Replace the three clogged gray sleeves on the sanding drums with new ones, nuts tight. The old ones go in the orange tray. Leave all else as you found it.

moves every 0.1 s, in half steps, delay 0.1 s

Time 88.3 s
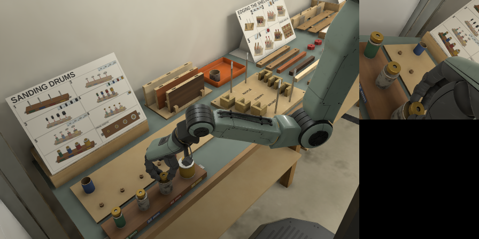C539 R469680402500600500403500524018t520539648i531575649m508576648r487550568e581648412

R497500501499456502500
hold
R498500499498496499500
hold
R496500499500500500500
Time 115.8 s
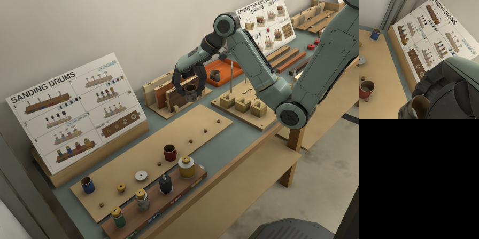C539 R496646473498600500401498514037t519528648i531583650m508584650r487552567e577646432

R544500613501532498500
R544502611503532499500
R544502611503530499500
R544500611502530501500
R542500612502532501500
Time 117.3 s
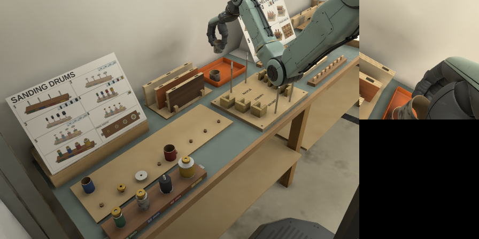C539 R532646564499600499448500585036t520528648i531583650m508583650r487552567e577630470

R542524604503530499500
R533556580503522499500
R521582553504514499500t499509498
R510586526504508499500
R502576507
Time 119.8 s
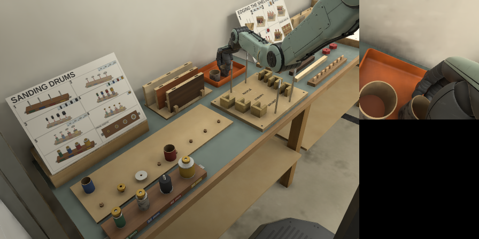C539 R541694589500600501469499595037t520528648i530583649m508583650r487552567e579624479

Rt500499500i500501500m500501500
hold
Ri500501500m500501500
R500494500t500499500i500501500m500501500
R500476500t500497500i500503500m500503500
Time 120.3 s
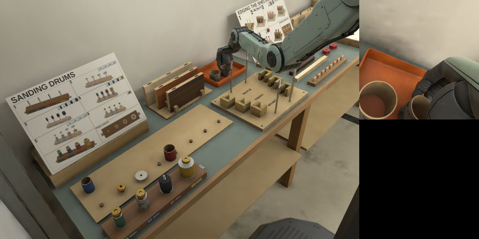C539 R541694589500600501469499595040t520526648i531585650m508585650r487552567e579624479

R500452500t500493500i500506500m500507500r500498503
R500428500t500495500i500506500r500497507
R500410500r500497508
R500394500i500502500r500499507
R497386495r500500505
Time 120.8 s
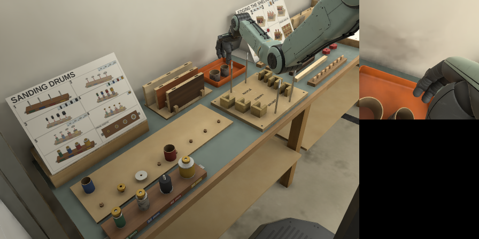C539 R541676589500600502469498595053t519520648i531592650m508592650r487549575e579625478

R488386477498496499500r500500503
R479400455498490499500
R465434426498484499500
R451468403498480499500r500500501
R446492392498478499500
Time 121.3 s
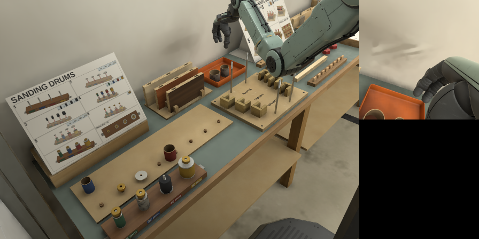C539 R535652576499600502461497592053t520520648i531592650m508593650r487549579e577627475

R447500391498478499500
R448502389496476501500
R447502391496476501500
R447502391498478499500
R445502390498478499500
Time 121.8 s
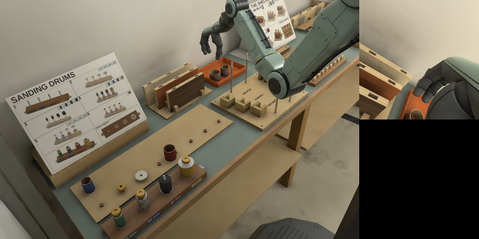C539 R522651549499600502444497583054t520520648i531592650m508593650r487549580e576637458

R446502388496476499500
R448502389496476499500
R447502391497476501500
R447502391497476501500
R447502391497478501500
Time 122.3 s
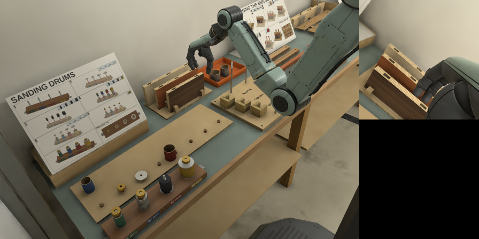C539 R506651516499600502426498568054t520520648i531592650m508593650r487549580e576643443

R447502391498478499500
R446502388498476499500
R446500388497476501500
R447500391497476501500
R447502391498478499500
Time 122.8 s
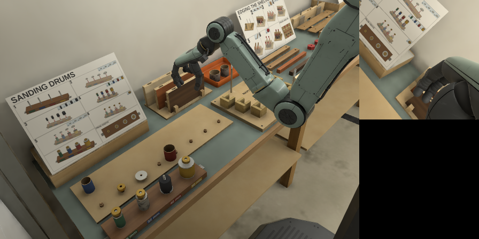C539 R492651485499600502414498550054t520520648i531592650m508593650r487549580e576646432

R447502391498478499500
R445502390497476501500
R447504391497476501500
R449514396497478501500
R457546411497482501500
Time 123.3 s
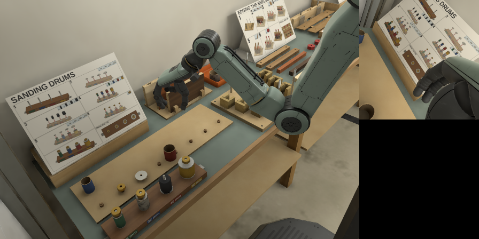C539 R477652455499600501405498531054t520520648i531592650m508593650r487549580e573646425

R467580433497486501500
R483598463497492501500
R495600488
R500590500
R501572503
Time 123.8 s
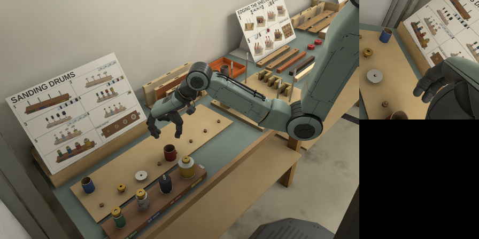C539 R472674443499600500403499522054t520520648i531592650m508593650r487549580e579648419

R499542502
hold
hold
R502500501
R502502501t500501500i500499500m500499500
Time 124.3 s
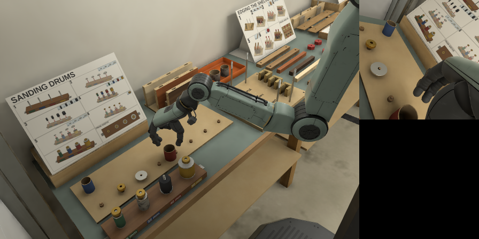C539 R471681443498600500403498523054t520520648i531592650m508593650r487549580e582648418

R500514500t500503500m500498500r500500499
R500528500t500501500m500499500r500499500
R500538500t500503500i500499500m500498500r500500499
R500542500t499500500m501500500r500500501
R500540500
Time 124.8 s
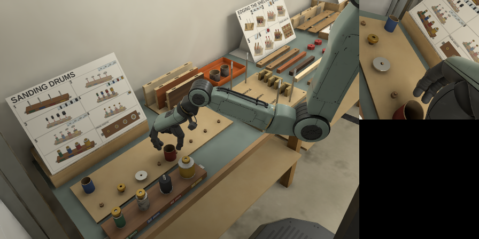C539 R472687443498600500403498523050t520522648i531591650m508591650r487548580e584649418

R500534500t500499500m500501500
R500520500
Rr500500499
hold
hold
Rt500503500i500497500m500496500
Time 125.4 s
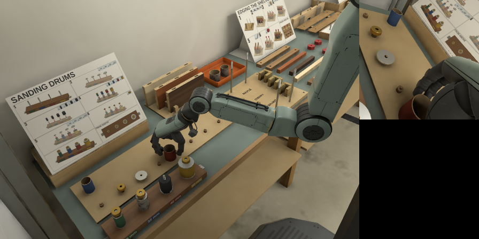C539 R472694443498600500403498523050t519521648i531591650m508591650r487548580e585649418

R500500500500498500500t500505500i500496500m500495500
Ri500496500m500495500
Rt500504500i500496500m500495500
Rt500503500i500496500m500495500
Rt500499500i500496500m500500499
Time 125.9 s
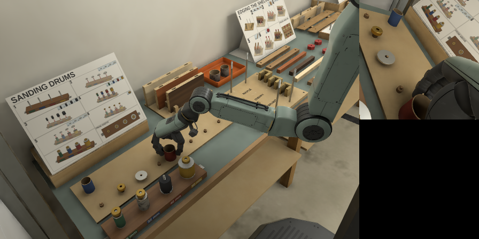C539 R472694443498600500402498522040t520526649i531585650m508585650r487548579e585649418

Rt500501500i499500500m500499499
R502500501500498500500t500506499i500499500m500497499r500500499
Rt501510498i500498499m500495499r500500496
R500498500t501510498i500496499m500494499
R500484500500502500500t500510498i499495499r500500496
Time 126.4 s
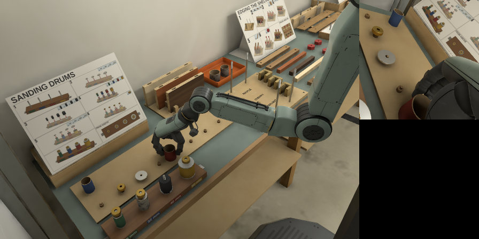C539 R472694443498600500402498521038t520527648i531585650m508584650r487548578e585649418

R500466500r500500497
R500442500r500500497
R499422496m500494498r500501497
R498410479501502498500
R496410455r500501497
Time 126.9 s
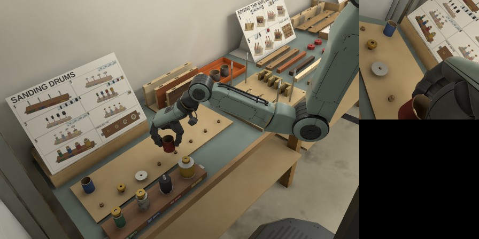C539 R472679442498600500402498522037t520528648i530584650m508584650r487549572e583648418

R493436422
R493468399500502500500r500501497
R492486388
R494498389498502499500
R493510397498502499500r499501499
